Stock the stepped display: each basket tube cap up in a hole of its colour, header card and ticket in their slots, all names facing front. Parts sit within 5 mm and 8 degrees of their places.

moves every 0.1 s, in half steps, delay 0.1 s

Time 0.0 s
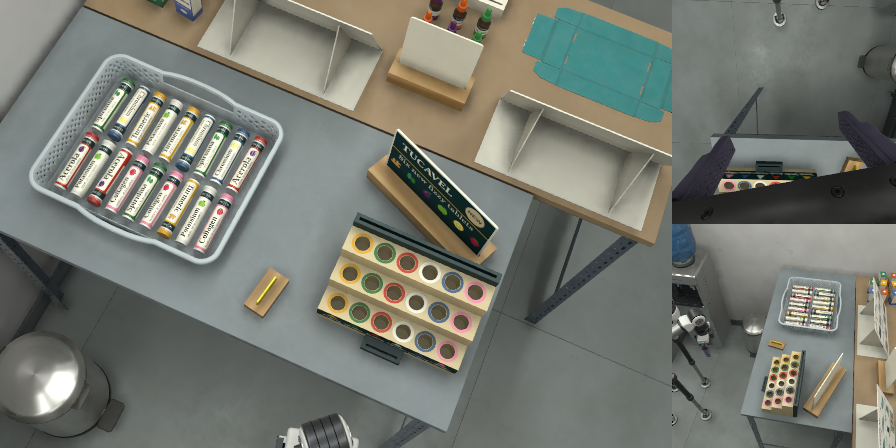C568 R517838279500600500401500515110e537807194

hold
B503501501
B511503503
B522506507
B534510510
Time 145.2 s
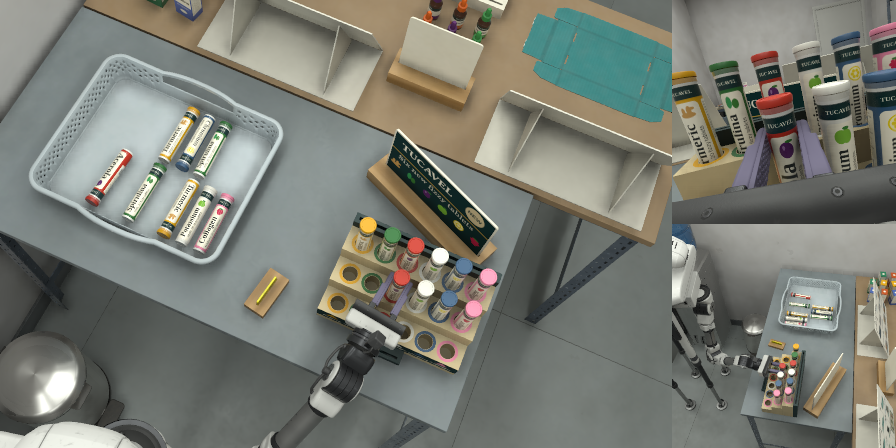C568 R560866366550488586586500449028e474925268

R501500498500500500510
R501500498500500500507
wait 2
R495500496
R490502484
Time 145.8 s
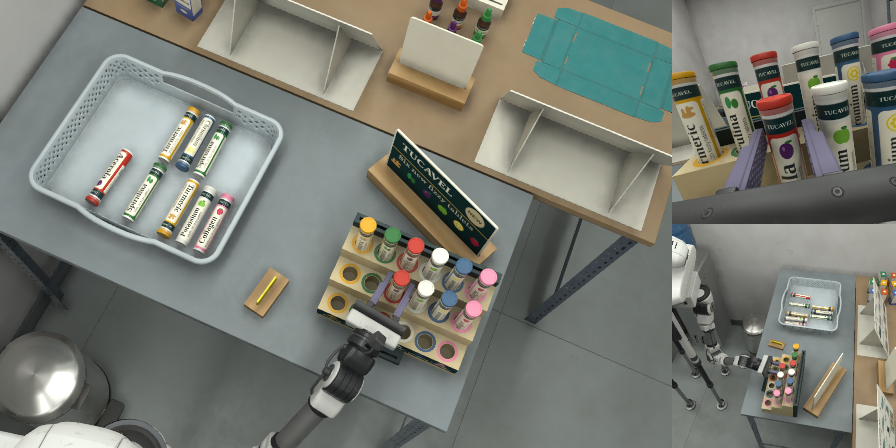C568 R560866366550488586586500449035e474925267

R482504469e464512496
R472506453e445518500
R457498456495496502500e452514503
R437486478485486508500e489504495
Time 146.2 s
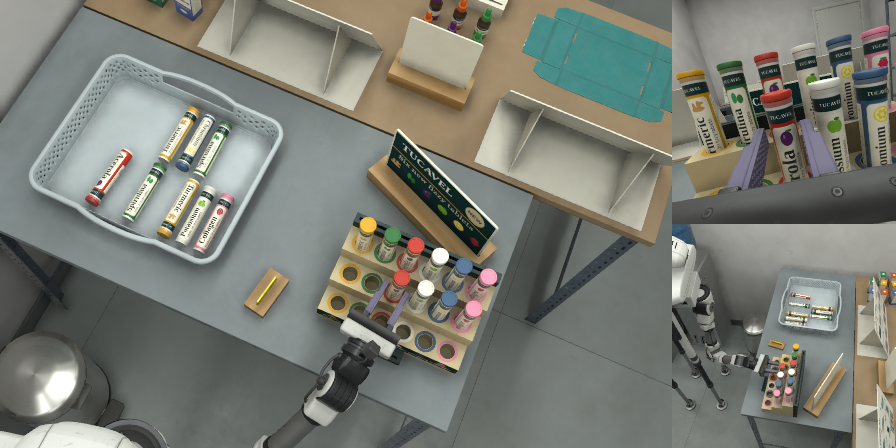C568 R556867360551488585586500449035e468927267

R423476507476482513500e536488482
R419472525470482516500
R419474543468484520500
R423478552469486523500
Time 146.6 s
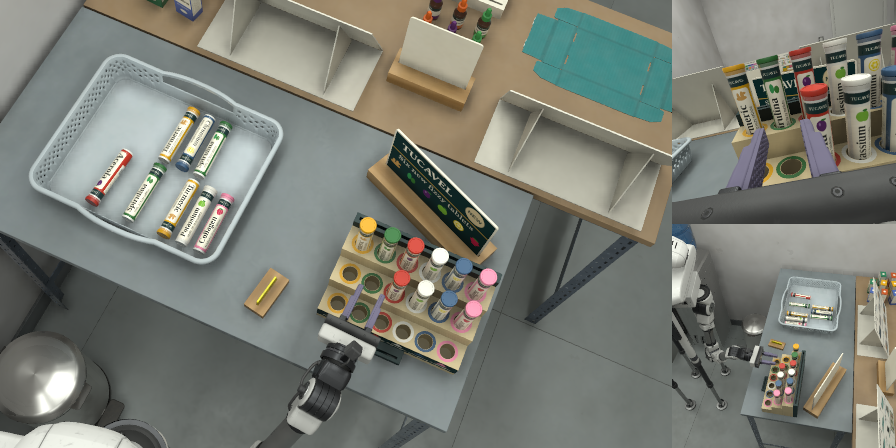C568 R542863359542504591591500458035e471926265

R425484561468490524500
R429488568468494524500
R433494574470496525500
R434500579470498525500e597412570
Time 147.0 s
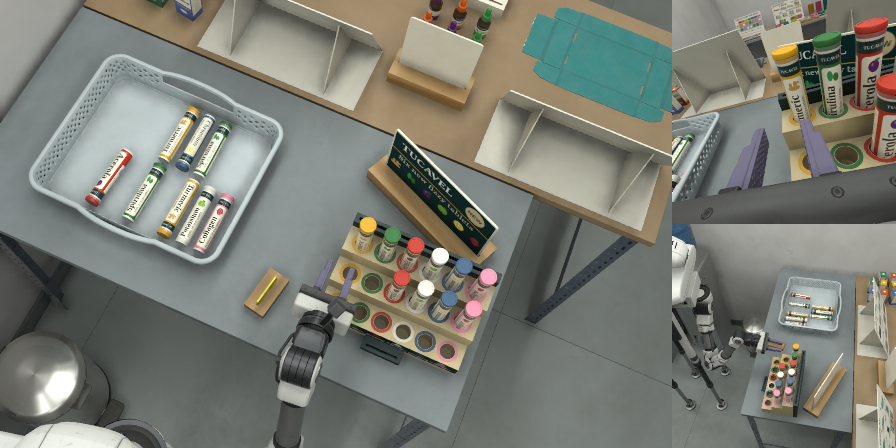C568 R527859372533531589593507464035e495913267

R434504584470498525500
R434506588471500528500
R435512591471500528500
R437516592472500526500
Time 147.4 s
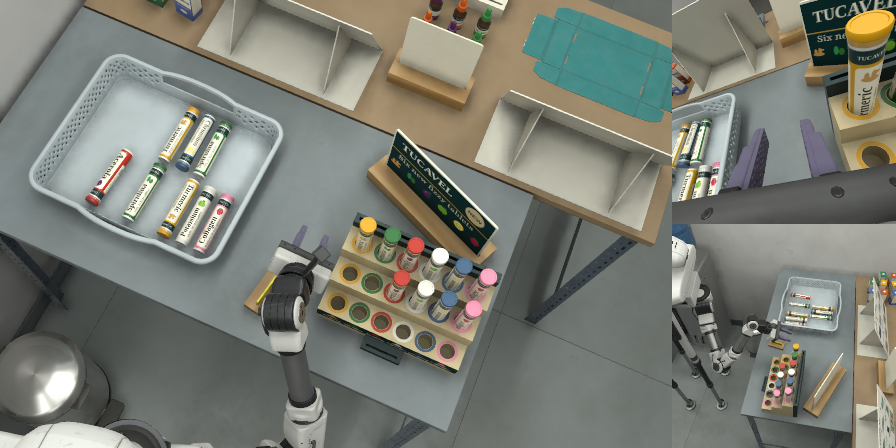C568 R514859389524554581591517462035e512896283

R439520593472500524500
R439522593473500523500
R439526593474500521500
R440528591476498522500
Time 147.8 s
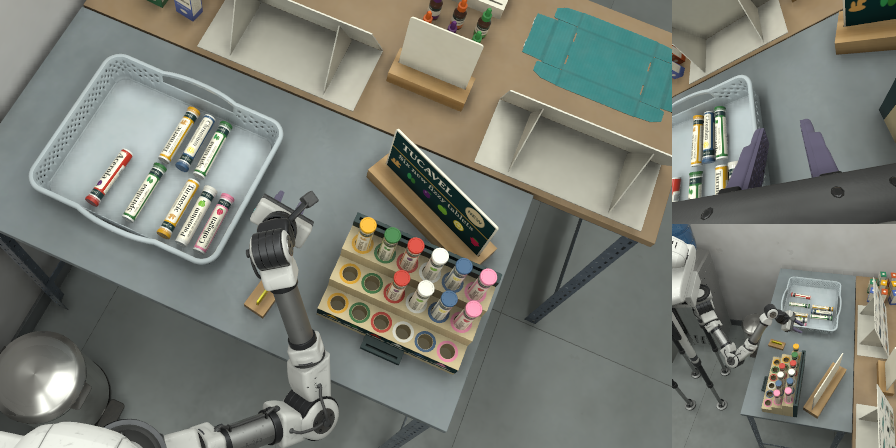C568 R502863408512572568587525458035e514883306

R440532591477496520500
R441536589477496515500
R441540589478494514500
R440542586479494512500
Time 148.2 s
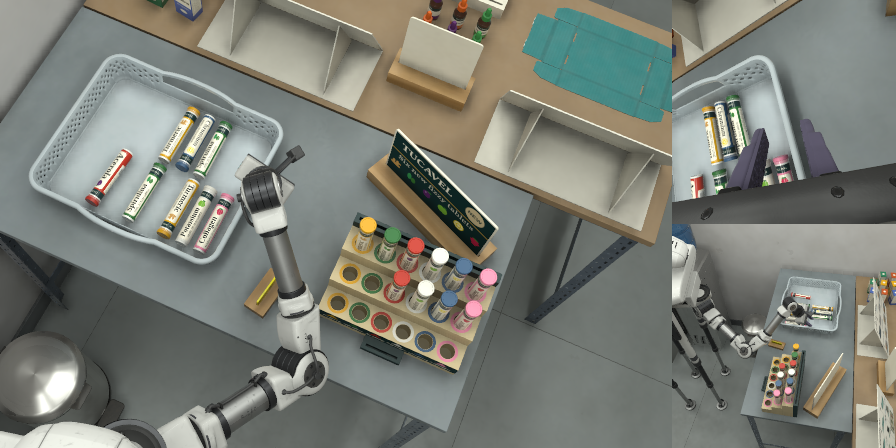C568 R489869427501584554584529454035e508874324

R441546585478492509500
R440548582477490506500
R441552580476488504500
R440556577477486502500
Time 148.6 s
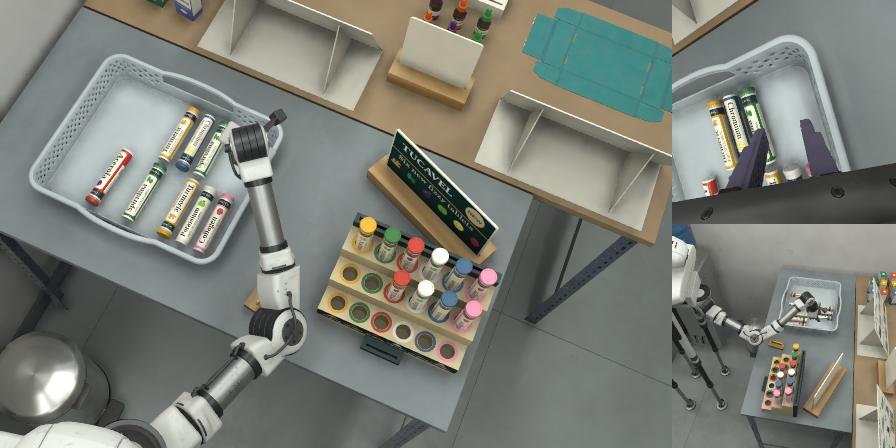C568 R477878444491592539584527454035e496864341

R446554569479486498500
R454546558484488497500
R471532537488492497500
R489516517
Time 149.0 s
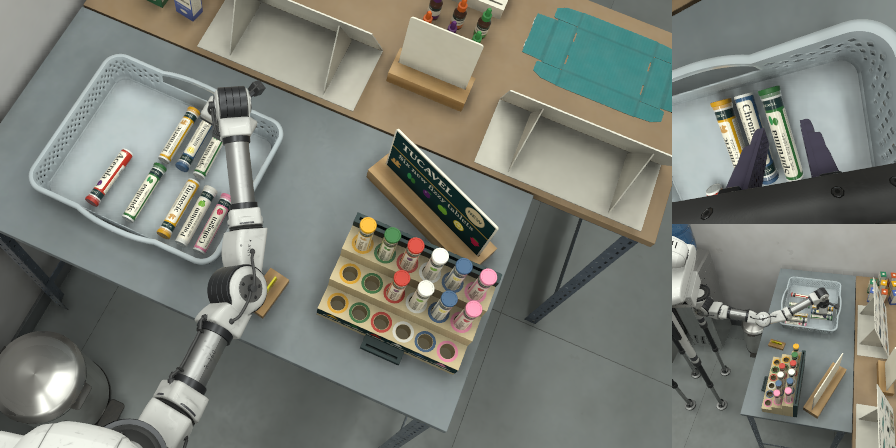C568 R465888458488597523588521458035e476852356

hold
hold
R502502501
hold
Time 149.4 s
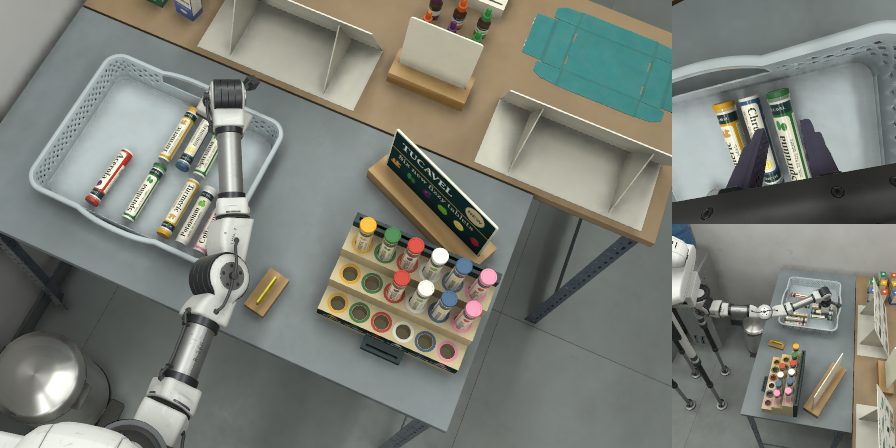C568 R464890460488597520589519459035e470848359

R499504502
R496524503500496500500
R489546504500494500500
R488556505
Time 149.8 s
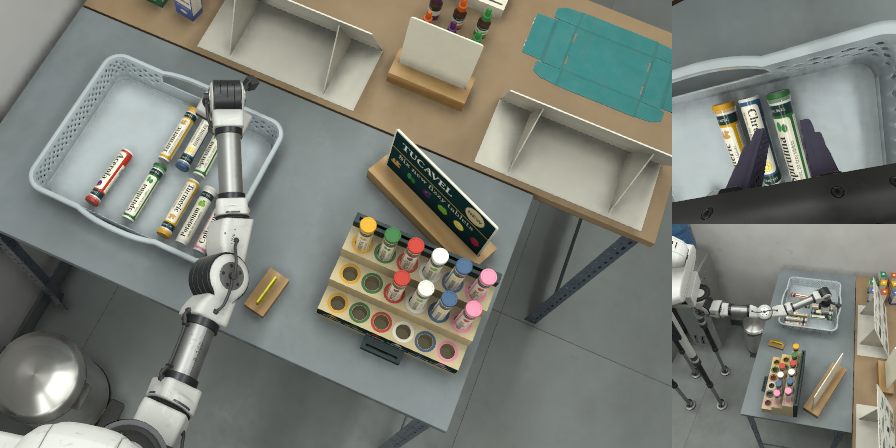C568 R463892460488597520590519460035e470849359

R488552505
R492546503
R494540504
R496526503
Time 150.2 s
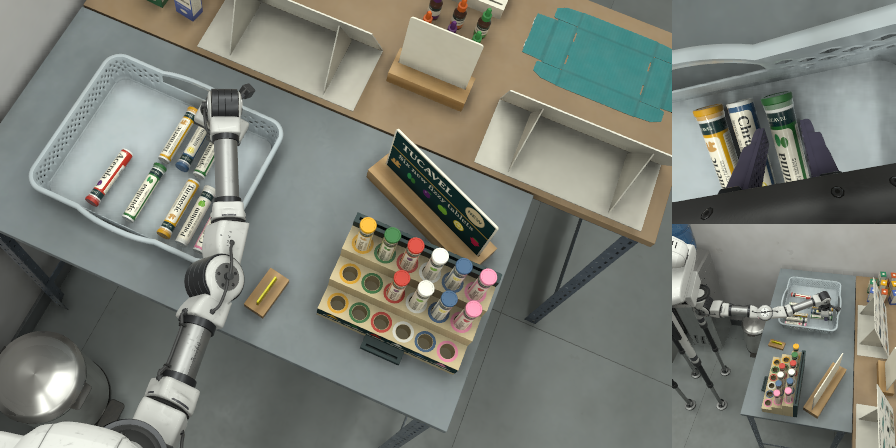C568 R461903461488597520590519461035e467853359

hold
hold
R500500500500500500465
hold
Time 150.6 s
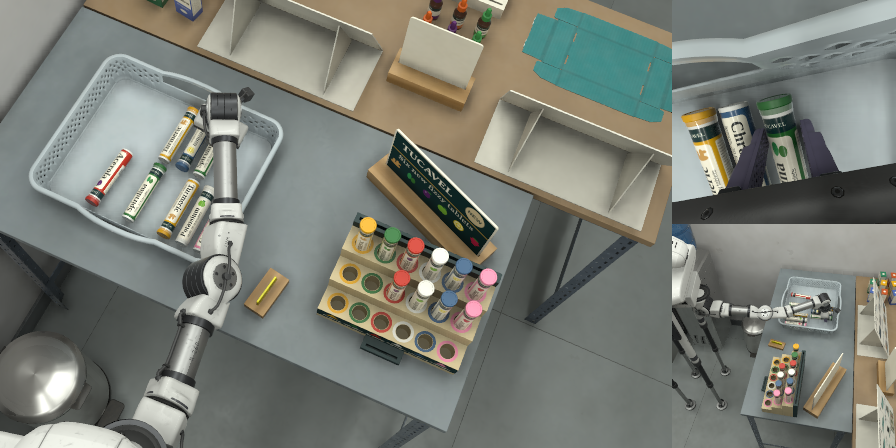C568 R461906461488597520590519461035e466854359

hold
hold
R500496500
R500466500
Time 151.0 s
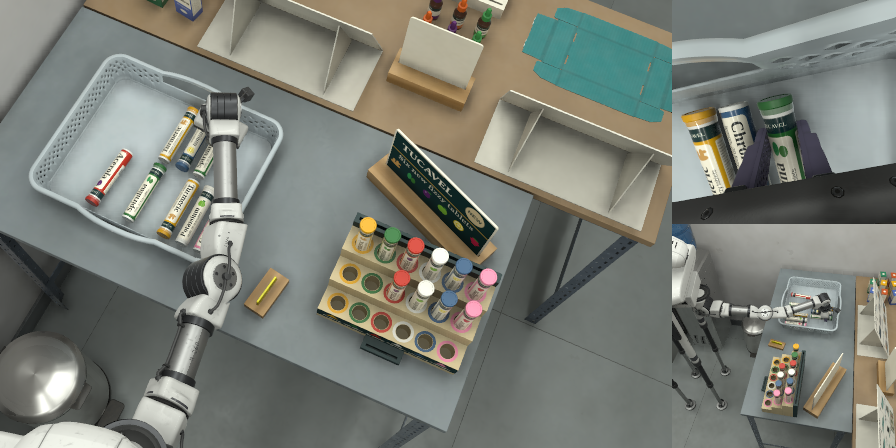C568 R461906461488597520590519461028e466854359

R501432498
R509408491504498497500
R523404480506498496500e552494481
R542408465512498495500
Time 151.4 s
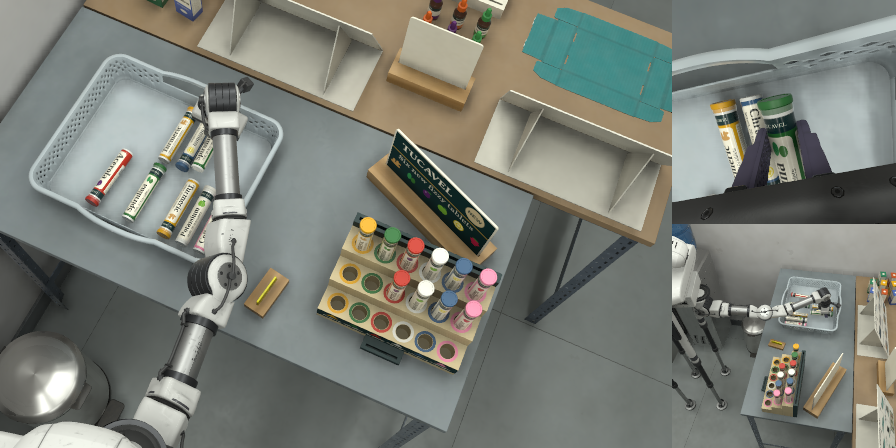C568 R462892460489597522591518462028e469850359

R558416450517496493500
R570430439522496491500
R578442431525496490500
R581454426526496488500
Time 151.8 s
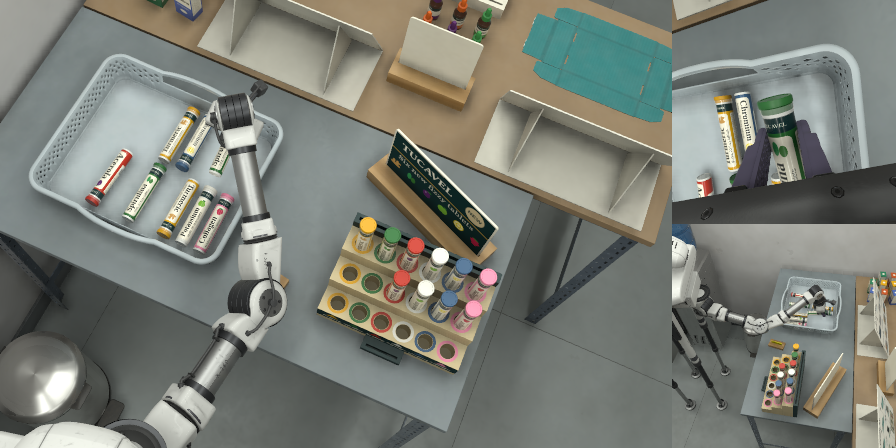C568 R474876450495594535593518466028e488855349

R580460423526496488500e583546418
R579462421526498488500e571548415
R577462420527498486500e562550410
R575462416528498485500
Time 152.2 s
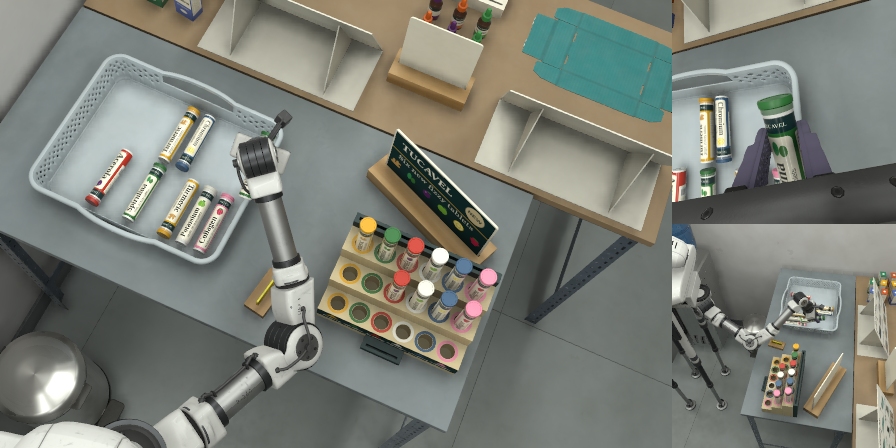C568 R490867434502585552595515471028e506864332

R571462415528500485500
R566460410528502483500
R561456407528504483500
R556454405527506482500
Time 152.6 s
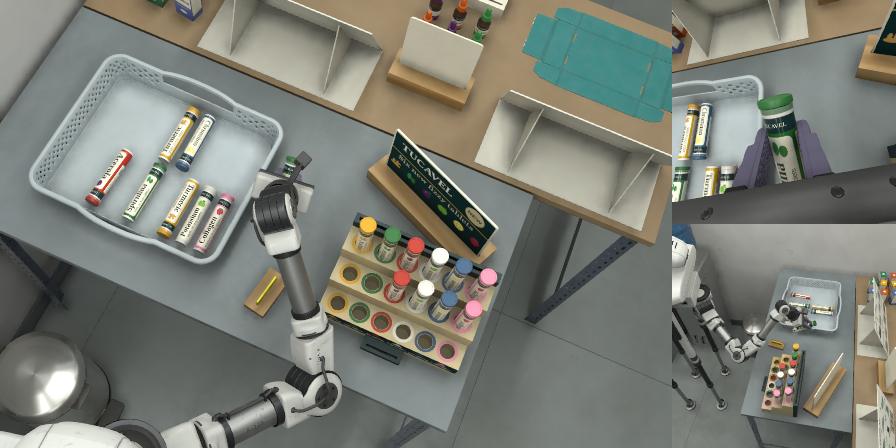C568 R504859416512572568596509473028e516874313

R552454403525508481500
R550454402524508483500
R553456401521510484500
R561462403518510486500
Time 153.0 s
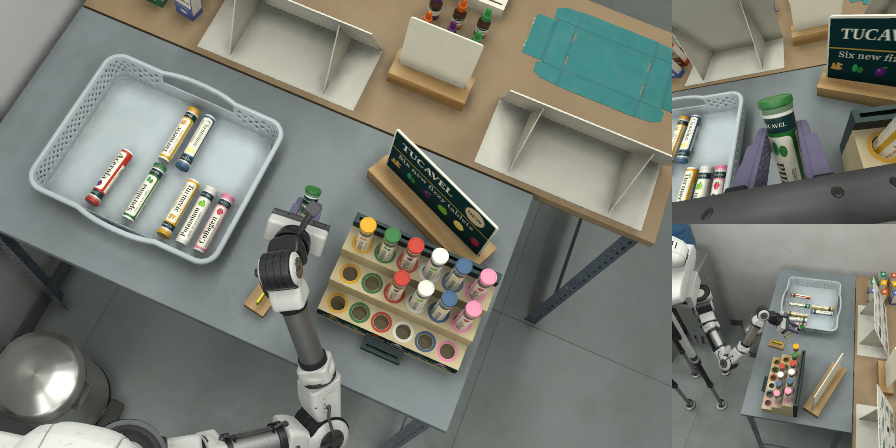C568 R514849396524557578595502469028e519881294

R569470405517510488500
R576482408515508492500
R581494413514508494500
R581514422513506495500
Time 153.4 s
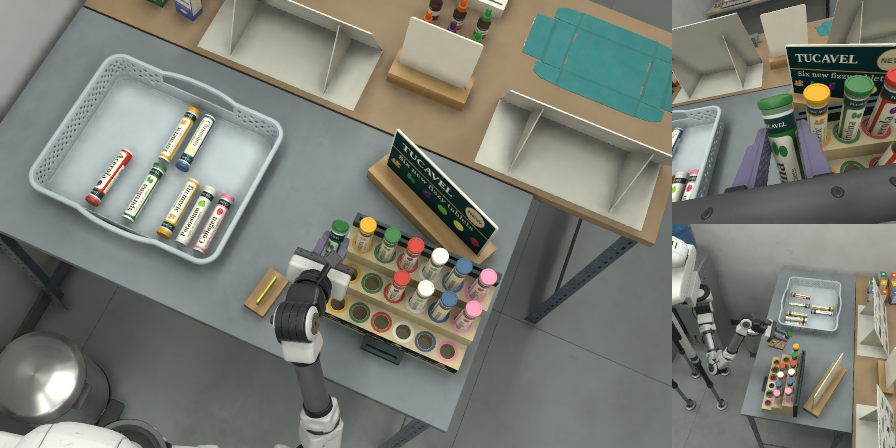C568 R528844377534546582593498463028e518888276

R577534429513504497500
R563548444510504498500
R545550462507502499500
R523532480
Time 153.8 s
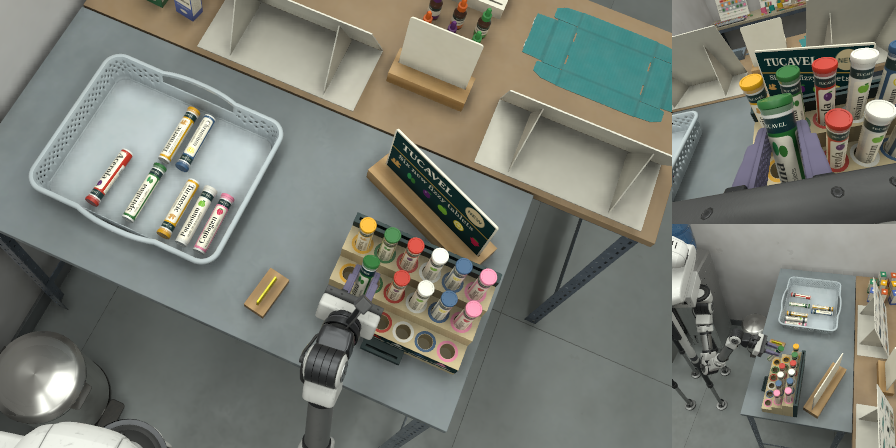C568 R542851363537538585592500460028e508901263

hold
R501500498
hold
R501500503501502498500
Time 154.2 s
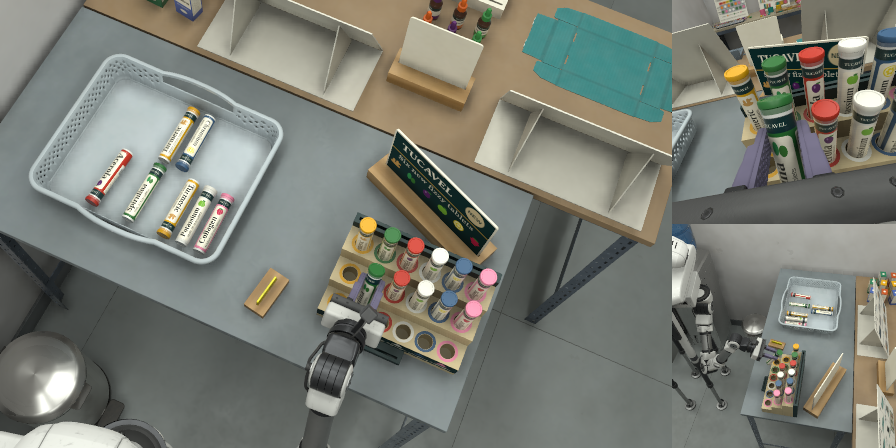C568 R544854361537537585592500460028e503905262

R502498505509502495500
R503498513520500492500
R507498517528498489500
R508498520531500486500
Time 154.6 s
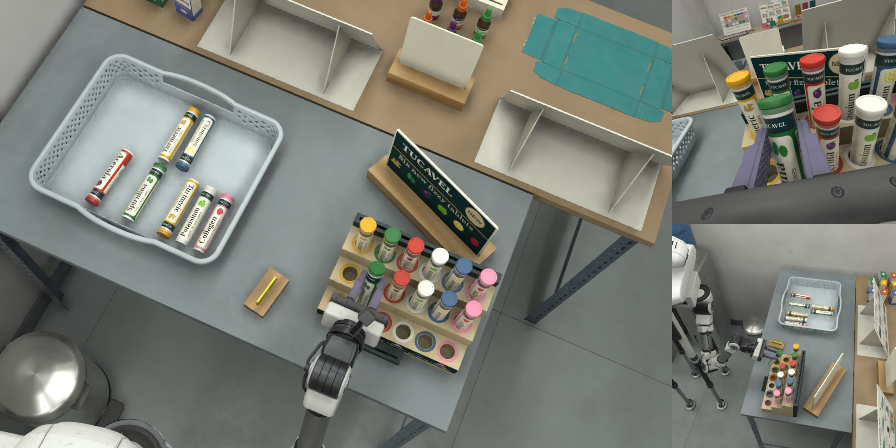C568 R544854363539528588592500460028e500909262

R508496520533500487500
R508498520531500486500
R512508526522500491500
R515520534
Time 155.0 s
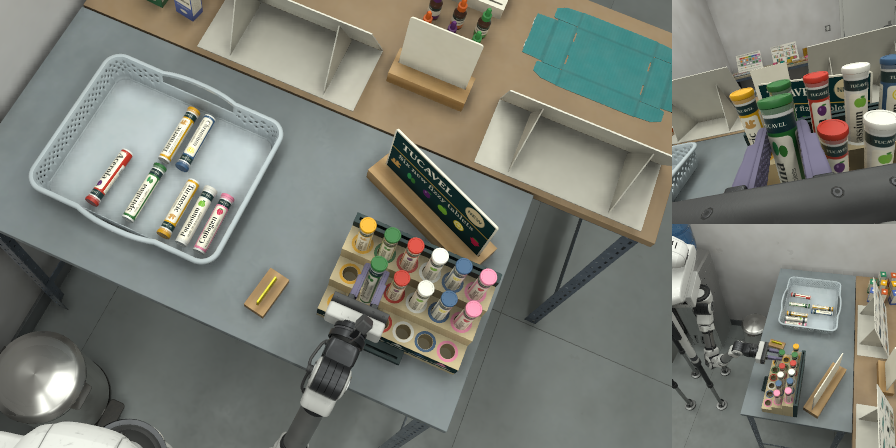C568 R546854367540505591592499460028e488918266

R513520533503500499500
R510512525
R507506517
R507504512
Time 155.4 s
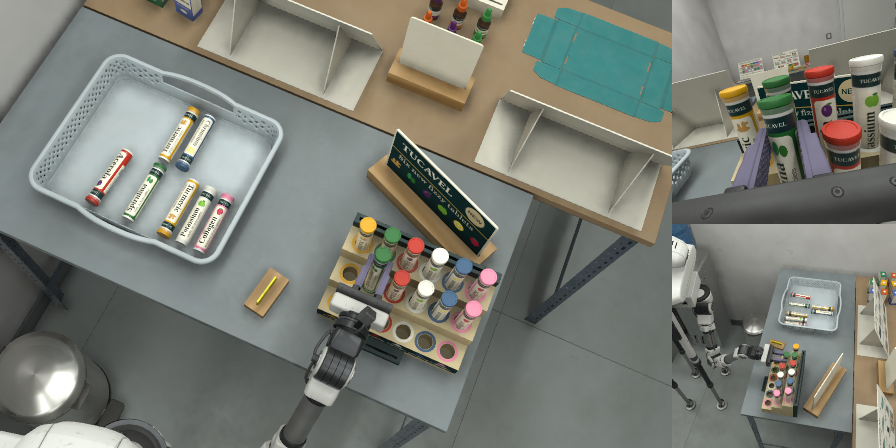C568 R549857373540503592592500460028e486920269

R503502508
R499502502503500499500
R495504491508500497500
R493508483514500494500
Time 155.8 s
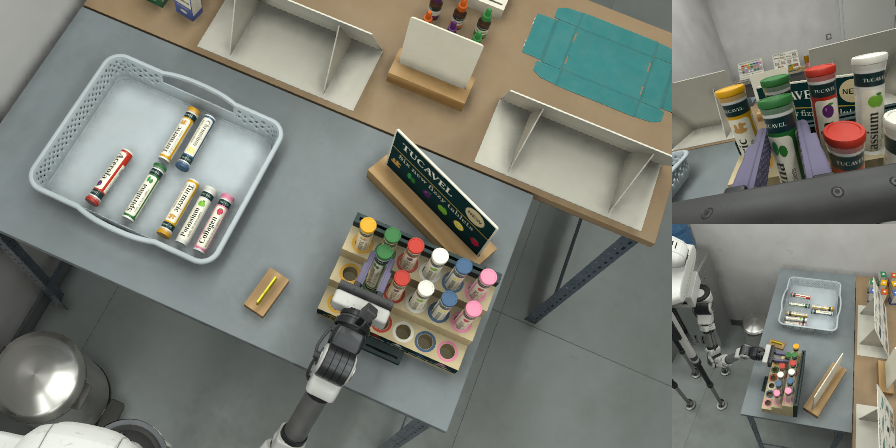C568 R549858374540502592592500460028e486919269

R492514480517500493500
R494520481517498493500
R496526489511486496500
R497528496504474500500
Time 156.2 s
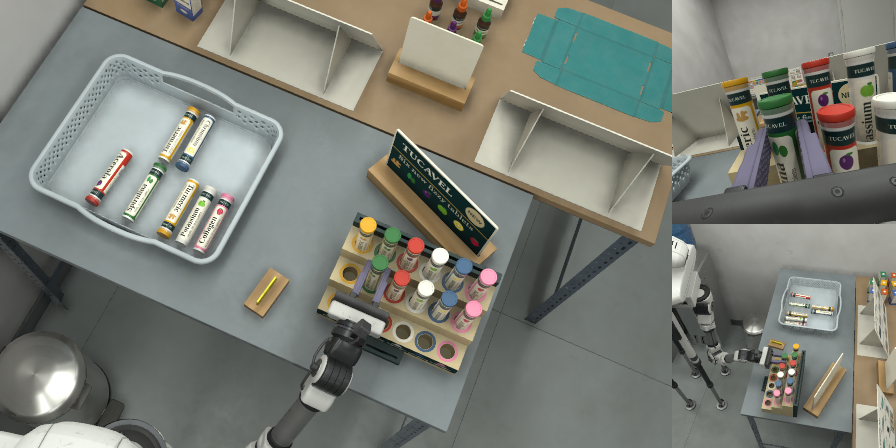C568 R548861371539489592592500461028e475925270

R498518499500466500500
R497508501500466500500e548476470
R498506499500466500500
R498510499500468500500
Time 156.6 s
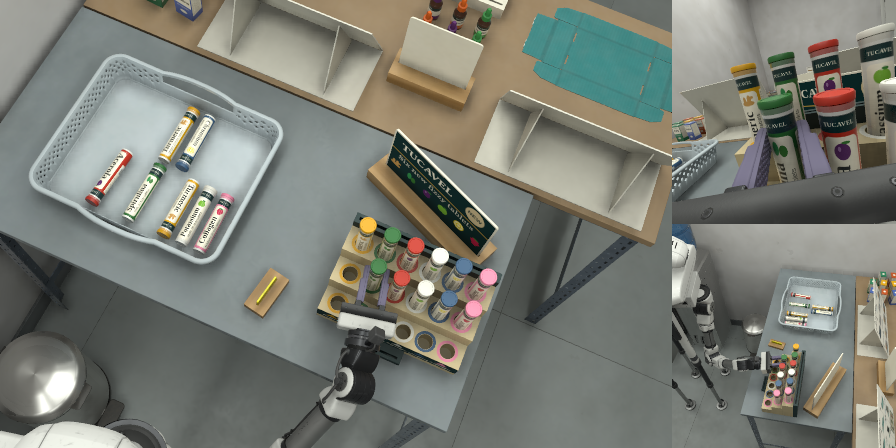C568 R547865371517489598598500482028e479923265

R498506499500478500500
hold
hold
hold
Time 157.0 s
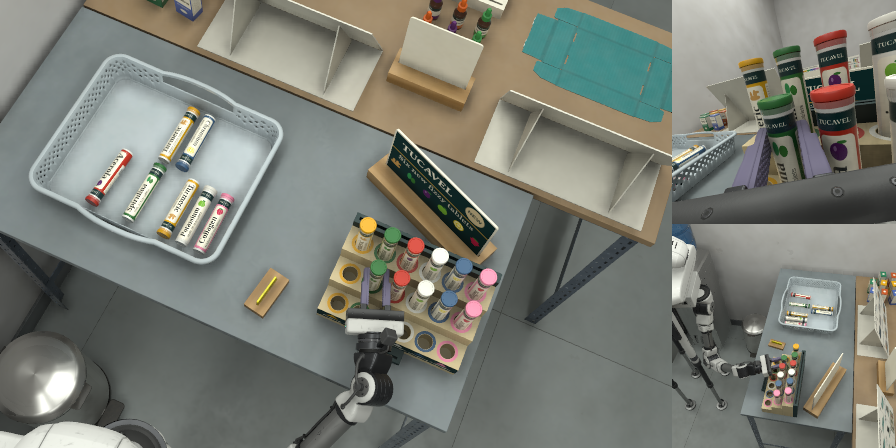C568 R547866371505488599600500495028e485920263

R500502500500500500510
R500502500500500500507
hold
hold
hold
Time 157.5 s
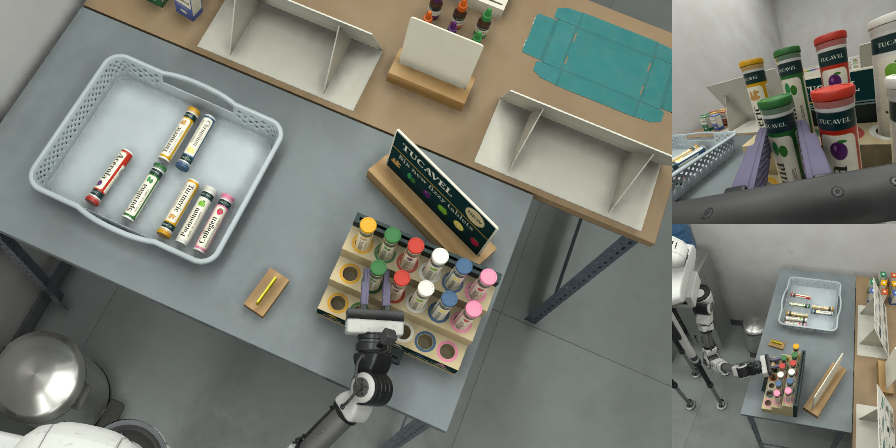C568 R547866371505488599600500495028e485920263

hold
R501500494
R501502480
R501504462
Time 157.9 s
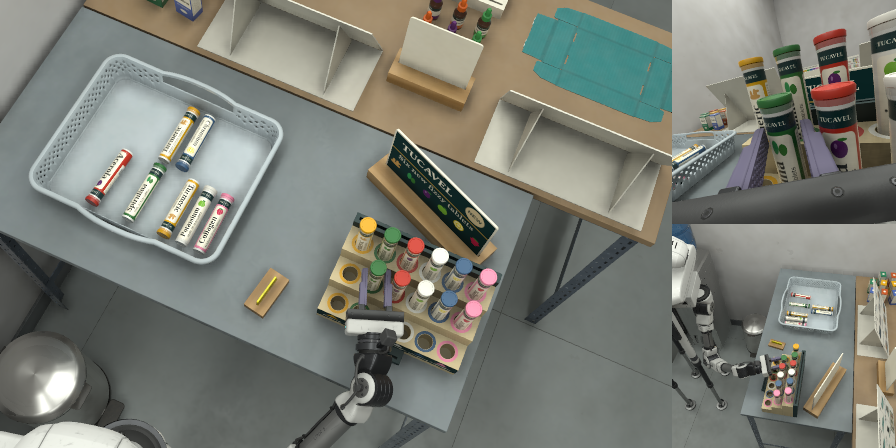C568 R547866370505488599600500495035e485920263

R498504445
R479500443493496501500
R450490457482488505500
R424484487471484506500
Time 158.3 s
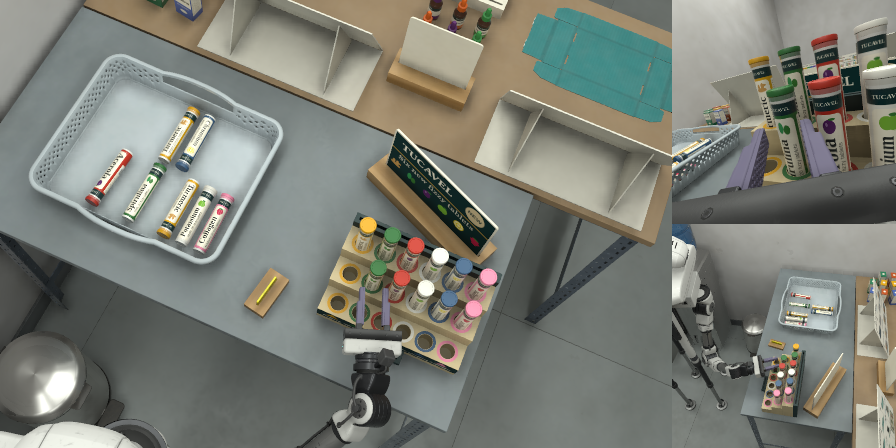C568 R544866360504491600600501497035e480922261

R412484515464484505500
R409488540461490503500e559462480
R410490556461494503500
R415494569461500503500
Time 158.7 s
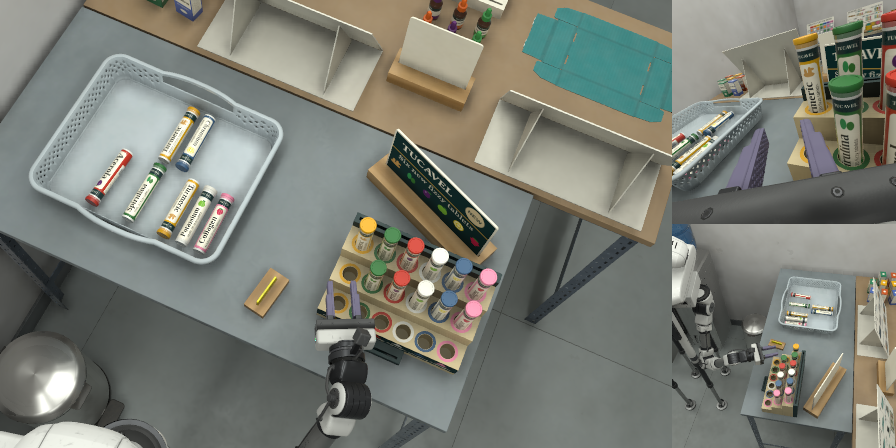C568 R527863364495516599600505505035e486918256

R420498577463504502500
R425504584464508500500
R431506586467510499500
R434508588469510500500
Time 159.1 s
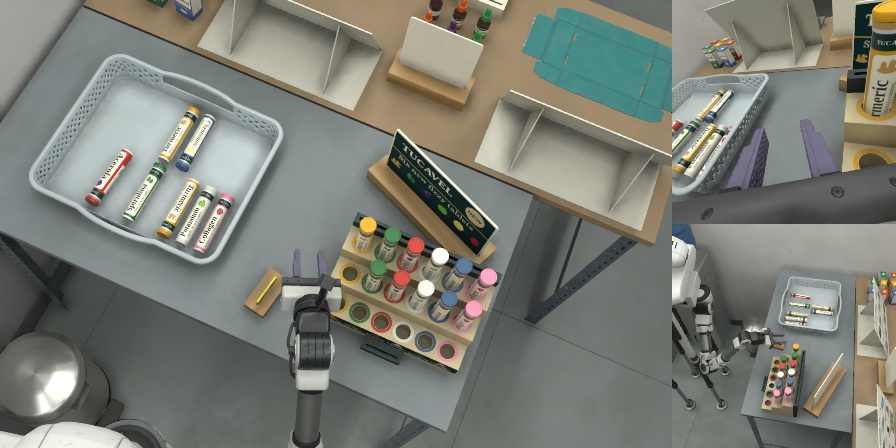C568 R511863380498541591600507500035e504905261

R436510589470512501500
R438512590472512502500
R438514590472514502500
R440516591475514501500
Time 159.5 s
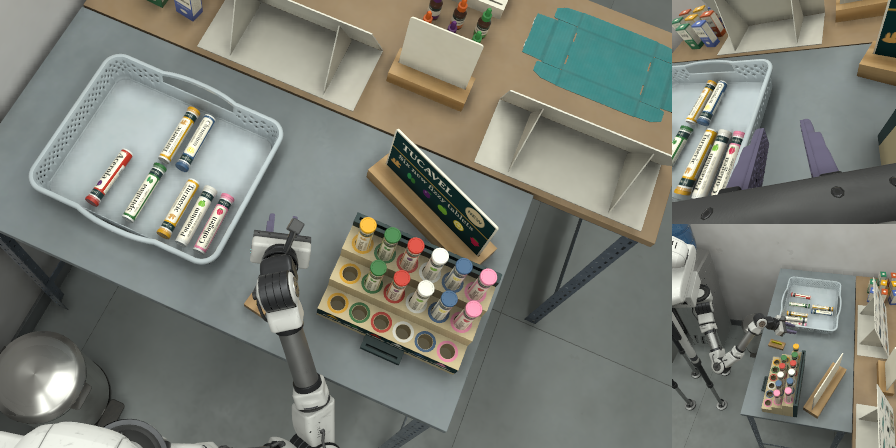C568 R499865399504559580599507490035e517890282

R440516591475514501500
R440520591477514502500
R440520591477514502500
R438522590479514501500
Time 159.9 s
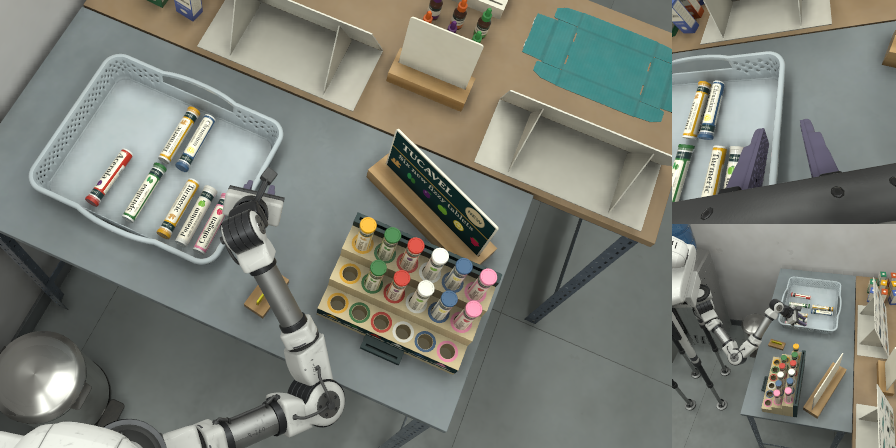C568 R486869418511573568598505479035e517876308

R439524588479512501500
R437528587481512502500
R437528587483512503500
R435530586483512503500
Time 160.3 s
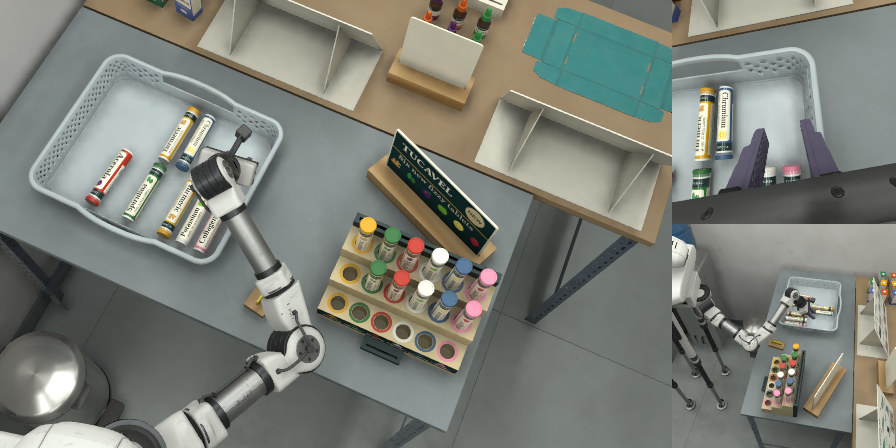C568 R474873436515582556595503470035e507866330

R434534584483510503500
R432536580485510504500
R430538579487508503500
R428540578490506502500
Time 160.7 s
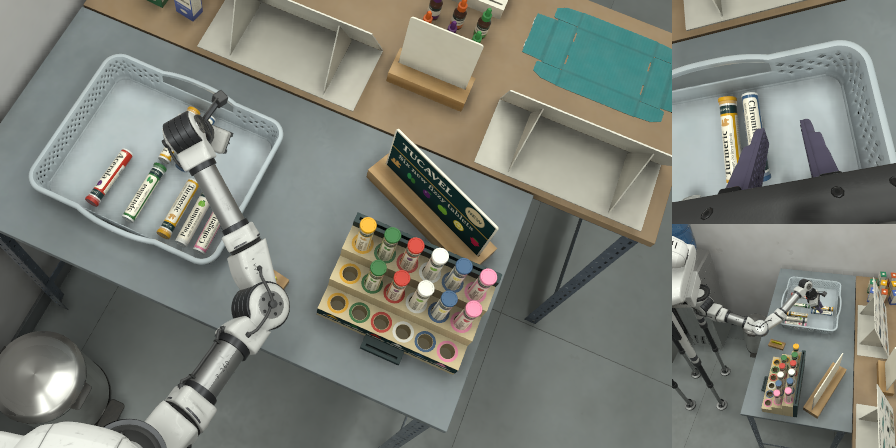C568 R460880453517588544592501462035e490858348

R425546575492504503500
R430544566494504504500
R440538553495502502500
R460526536
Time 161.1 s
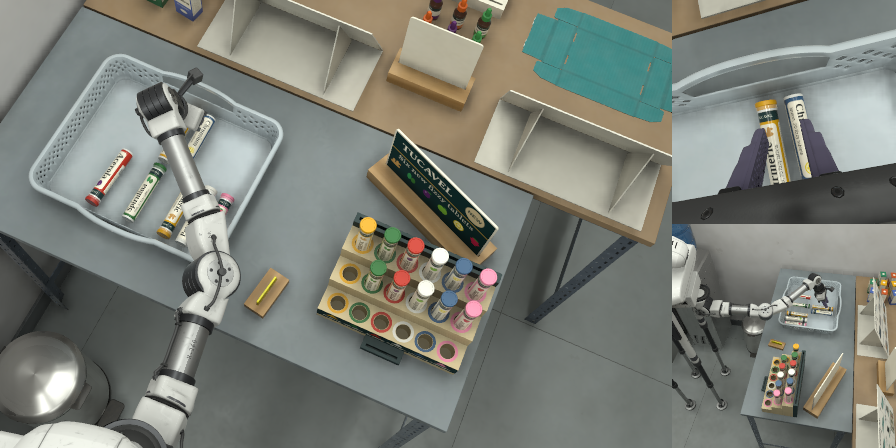C568 R445888467517591538591500459035e466851360

R482514518500500500500
hold
hold
hold
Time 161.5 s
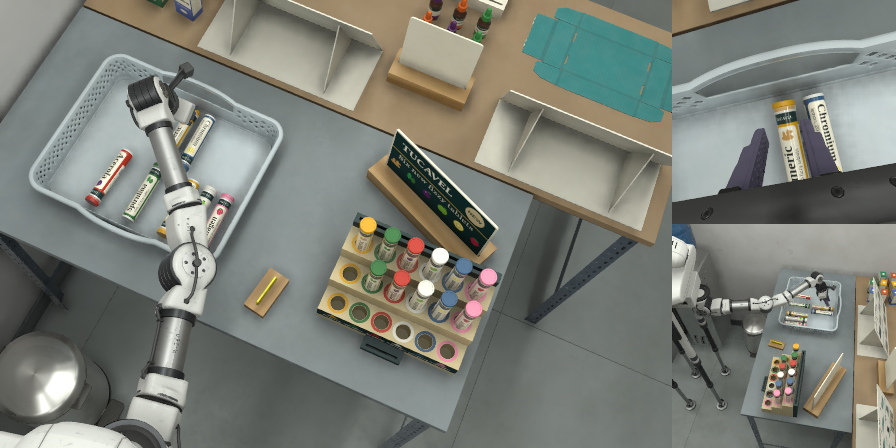C568 R442891471517591537591500458035e455848363

hold
hold
R503502499
hold
hold
